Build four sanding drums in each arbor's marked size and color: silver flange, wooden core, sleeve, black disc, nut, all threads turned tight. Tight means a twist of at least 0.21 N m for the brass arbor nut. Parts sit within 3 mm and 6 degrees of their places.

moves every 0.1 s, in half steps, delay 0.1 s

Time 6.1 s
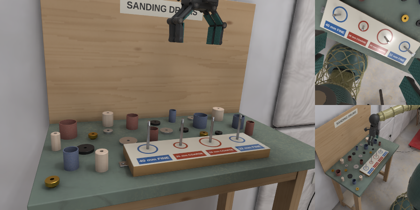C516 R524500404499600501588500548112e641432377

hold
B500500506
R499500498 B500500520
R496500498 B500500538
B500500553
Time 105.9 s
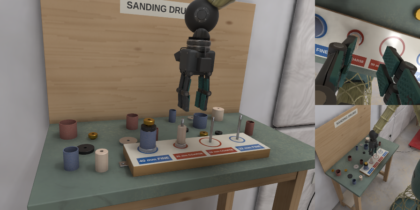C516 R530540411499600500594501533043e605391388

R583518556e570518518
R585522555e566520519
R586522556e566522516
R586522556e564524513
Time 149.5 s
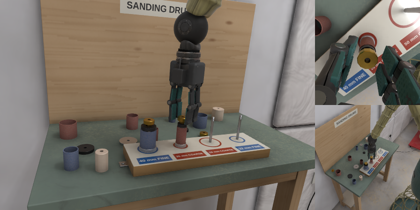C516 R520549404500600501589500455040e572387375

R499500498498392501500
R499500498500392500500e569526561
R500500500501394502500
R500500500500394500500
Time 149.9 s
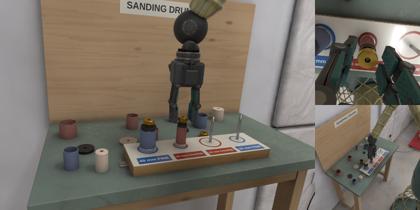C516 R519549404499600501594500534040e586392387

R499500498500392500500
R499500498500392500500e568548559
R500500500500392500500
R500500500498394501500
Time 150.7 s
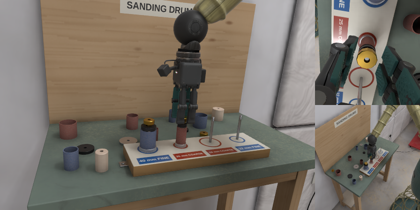C516 R519549404499600501461499592040e610412408

R499500498500392500500
R500500500500392500500e534544527
R500500500500392500500
R499500498500394500500e527538523
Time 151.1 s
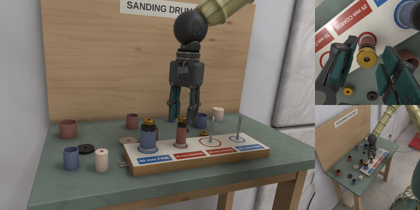C516 R520549404500600501406500535040e617422414

R499500498500396500500
R499500498498400501500
R499500498500432500500e515522511
R500498500500472500500
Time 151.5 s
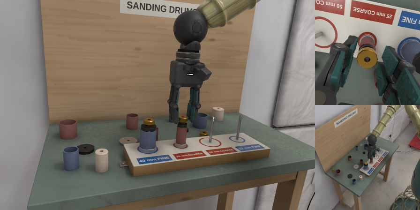C516 R519549404500600501405500468040e621428418

hold
R499500498500500500476
hold
hold
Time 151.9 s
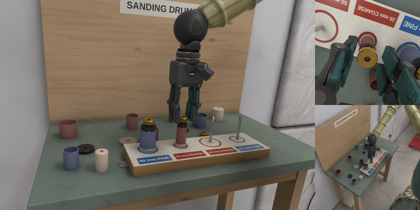C516 R519549404499600500406500466035e621428418

hold
R500498500500504500500
R500498500500536500500
R500498500500576500500
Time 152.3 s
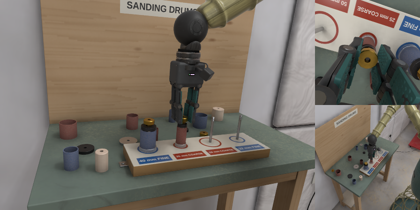C516 R520549403500600500403500476025e620427417

R497498500500600500500e484470485
R497498500500606500500
R498498501500606500500e476464481
R500498500502608499500e475462479
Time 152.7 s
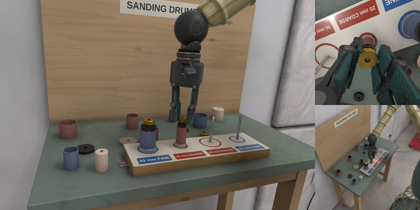C516 R520549403499600500414499551025e616420413

R500498500502608499500
R498498501500610500500
R498498501500608500500e461454467
R498498501500608497500
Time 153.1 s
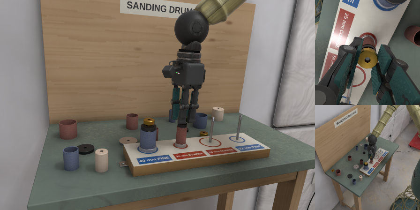C516 R520549403499600500468499595025e611413409

R498498501499608498500e453452460
R498498501499608498500e452454458
R500498500502608499500e446452453
R500498500502608499500
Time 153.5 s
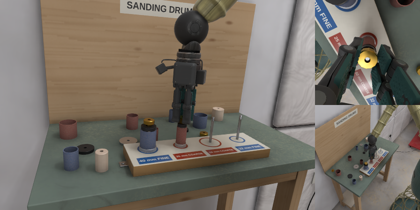C516 R520549403499600500547501588025e601403401

R500498500500608497500
R500498500500608497500e432458441
R500498500502608499500
R500498500502608499500
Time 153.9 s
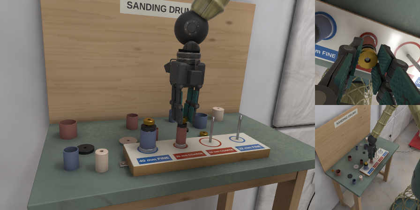C516 R519549403499600500599501517025e585392386

R500498500500608497500e430470442
R500498500500608497500
R500498500500606497500
R500498500500606497500e437486444
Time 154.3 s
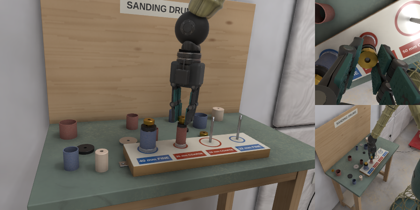C516 R519549403498600500580501441025e571386374

R500498500500608497500
R500498500500608497500
R500498500500610497500e442494451
R500498500499608498500
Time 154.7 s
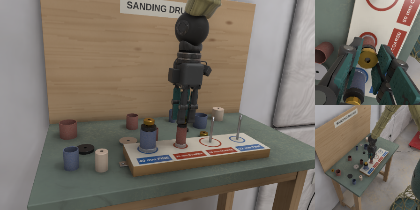C516 R519549403499600501512501401025e559385364

R501498502499608498500
R501498502499604498500
R500498500500574497500
R500496500502532499500
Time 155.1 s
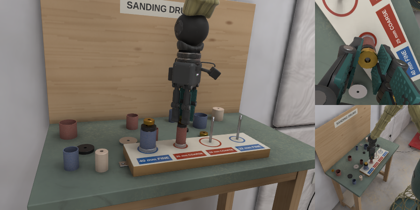C516 R519549403499600500444499417025e548385355

hold
hold
R501496502502498499515
hold
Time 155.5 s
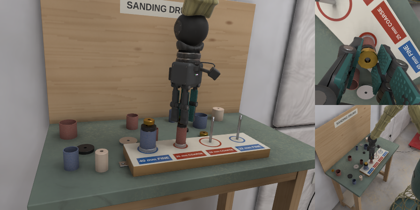C516 R519549403499600500441500419027e547385354

R500498500
R499500498500500500500
R499500498500488500500
R500500500500448500500e532498526
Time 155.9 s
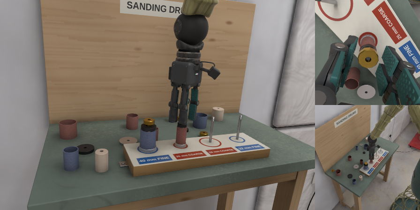C516 R519548404499600501444500417040e547385354

R502500499500410500500
R503500500500396500500
R500500500500394500500e555500549
R499500498500394500500
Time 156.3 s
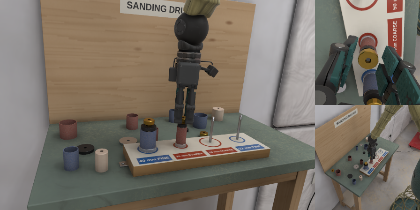C516 R520549404499600501512501401040e558385363

R499500498500396500500
R500500500500398500500
R499498498500396500500e562512554
R499498498498394501500
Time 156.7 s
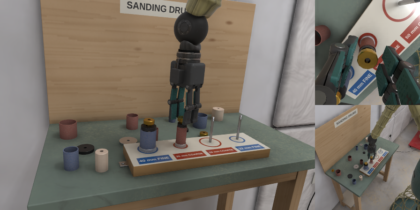C516 R519548403499600501580501439040e570386373

R503500500500396500500
R500502500500396500500
R498500497500396500500e564530557
R499500498500396500500
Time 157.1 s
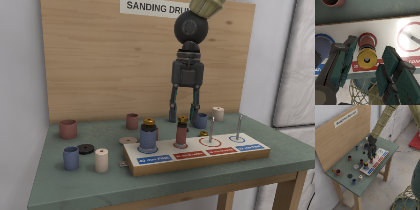C516 R519548403499600501599500514040e584391385

R501500502500396500500
R500500500500396500500e567542558
R499498498500396500500
R499500498500396500500
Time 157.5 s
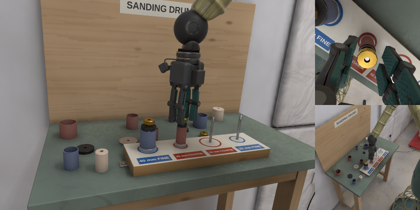C516 R519548403500600501560500580040e598400397

R500500500500396500500e555550549
R499500498500396500500
R500500500498396501500
R499500498498394501500e544548537
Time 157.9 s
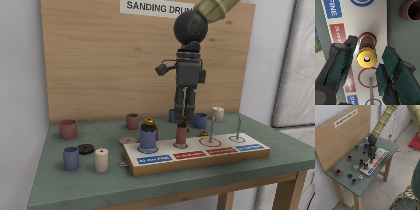C516 R520548404499600500485500599040e608410407

R499500498500396500500
R499500498501396502500e533544528
R499500498500396500500
R500500500500394500500e528542524
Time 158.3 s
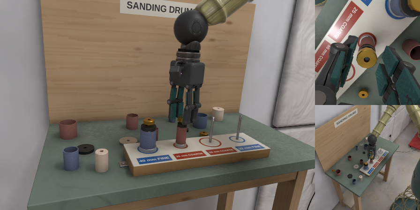C516 R519549403499600500420499560040e616419413

R500500500500394500500
R500500500500396500500e524536519
R499500498500394500500
R499500498501394502500e519532516
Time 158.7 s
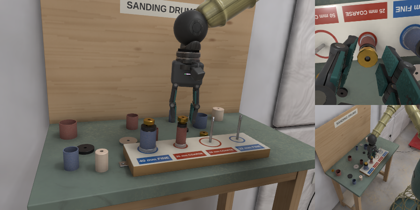C516 R520549404500600500401500484040e620427417

R499498498501396502500
R502500499500396500500e517530513
R499500498500408500500
R499500498500446500500
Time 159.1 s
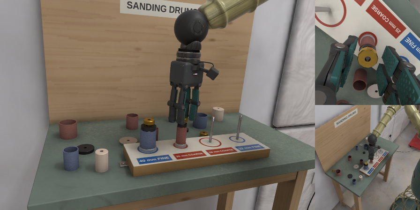C516 R520549404499600501438500421040e624433420

hold
hold
R500500500500500500476
R500500500
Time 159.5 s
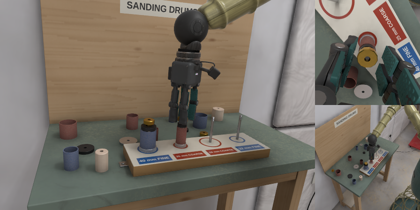C516 R519549403499600501445500417040e624433420

hold
hold
hold
hold
R498500501500514500500
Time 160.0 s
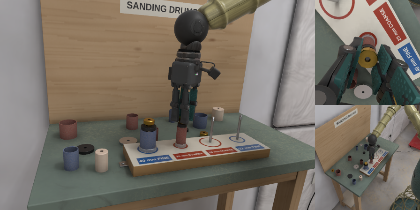C516 R520549403499600501445500417026e624433420

R500500500500554500500e495490496
R500500500500588500500
R500500500500602500500e487476489
R498498501500606500500
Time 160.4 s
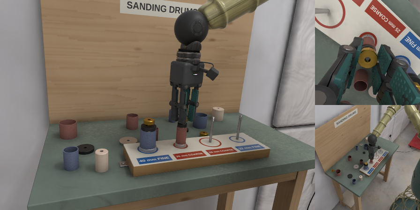C516 R520549403499600501414500449025e622430418

R497498500500606500500e482470486
R497498500500604500500
R498498501500606500500e480466483
R498498501500606500500
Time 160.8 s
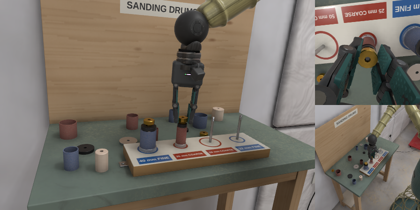C516 R520549403499600501403499526025e618423415

R498498501499606498500e473464477
R498498501499606498500
R498498501500606500500e470458472
R498498501502606499500
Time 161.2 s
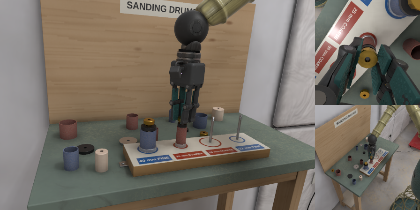C516 R520549403499600500442499581025e614417411

R498498501500606497500e459454468
R498498501499606498500
R498498501500604500500e453452460
R500498500502604499500
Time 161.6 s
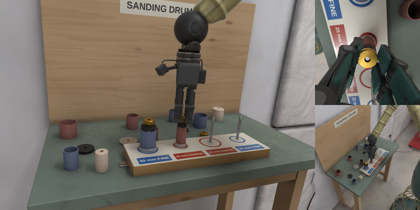C516 R520549403499600500518500598025e606407404

R500498500500604497500e443452450
R500498500500606497500
R500498500502606499500e434456444
R500498500502606499500
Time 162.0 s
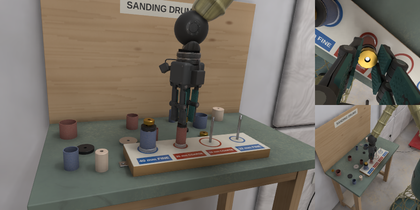C516 R519549403499600500588501548025e591395391

R500498500500604497500
R500498500500604497500e432470441
R500498500500606497500
R500498500502594499500
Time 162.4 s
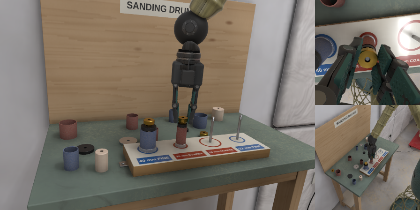C516 R519549403499600500598501482026e580390382

R500498500502554499500
R500498500502520499500
hold
hold
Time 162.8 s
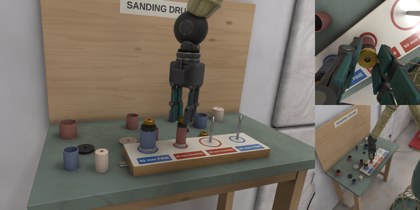C516 R519549403500600501582501443026e572387375

R500498500500504500515
hold
hold
hold
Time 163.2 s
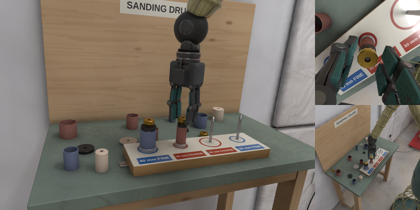C516 R519548403499600501582501442041e572387375

hold
hold
R500486500
R494472502500500500531e525490497
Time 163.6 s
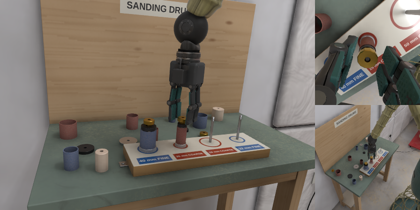C516 R519548403500600501581501442041e572386374

R468466511
R442474522
R422496532
R412516535
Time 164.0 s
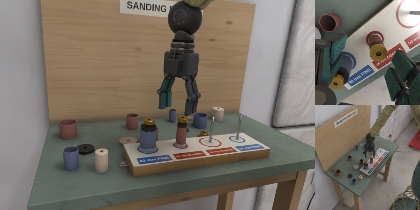C516 R513542406499600501581501442073e573386375

R412526535e441544531
R413528534e444548531
R415532533
R419540532
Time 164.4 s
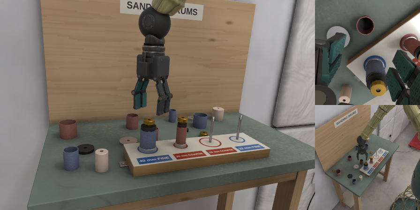C516 R492548414500600500581500442072e557398382

R438546523
R459548515
R481538509
R495526504
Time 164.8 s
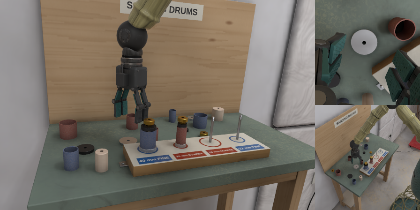C516 R480557419500600500581500442072e547407385

R500512500
hold
hold
R500518497e497512510
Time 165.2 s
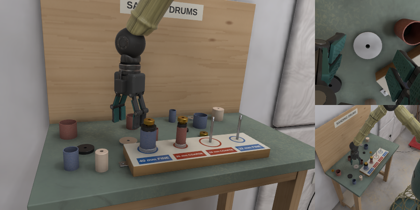C516 R480560419500600500581501442072e546408386

R500538497
R500556500
R500562500
R500550497
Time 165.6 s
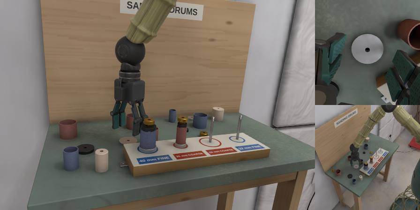C516 R480569419500600500581500442072e542415389

R499530498
R499512498
hold
hold
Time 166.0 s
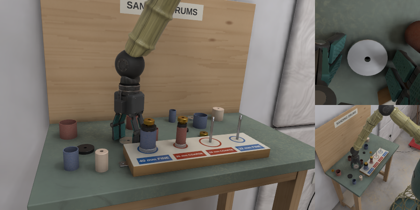C516 R479575419500600500581501442072e539417389

R500500500500502500475
hold
hold
hold
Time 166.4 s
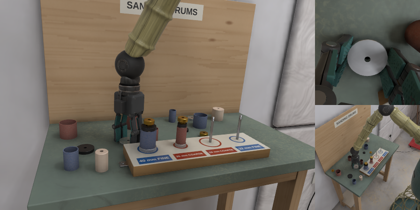C516 R479575419500600500581501441054e539418389

R500496500
R500484500
R502466499500500500490
R506438498e536460491
R514418499500498500500
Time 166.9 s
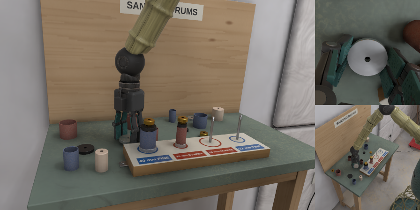C516 R480570419499600501581501441054e543413388

R534422500500490500500
R554438500500482500500
R567456500500474500500
R574470500499468498500
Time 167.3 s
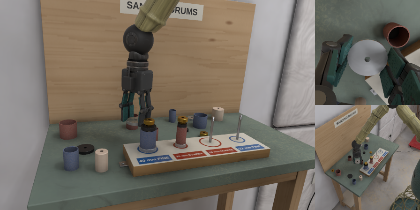C516 R489555419499600501586502449054e558402386

R579480499499464498500e584480520
R580484501499464498500
R580484501499466498500
R579484499500466500500
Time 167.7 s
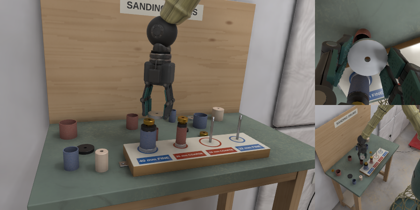C516 R506550419499600500596501473054e576397390

R579482499500466500500
R580482501500466500500e589488509
R580484501500466497500e590492508
R580486501500466497500
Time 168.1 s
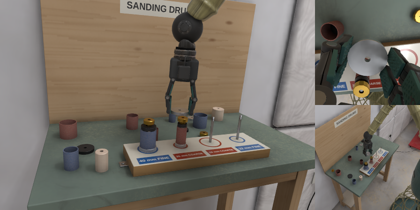C516 R523547419498600500600502499054e595395392

R574484500500468500500
R564484500500472500500
R549490499500480497500
R529494499500488497500
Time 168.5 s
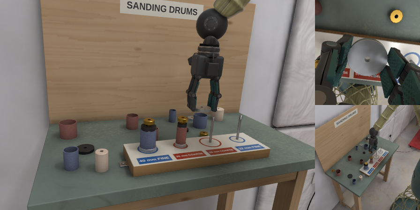C516 R539544420498600500598501522054e612394392

R510496500
R503498500500498500500
hold
hold
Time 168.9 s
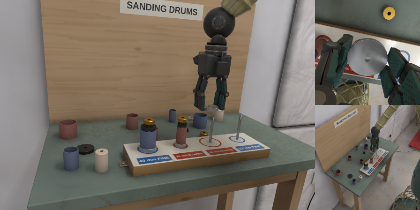C516 R541543420499600501597501526054e614394391

R503502483
R505506466e494492492
R508510460
R508512464
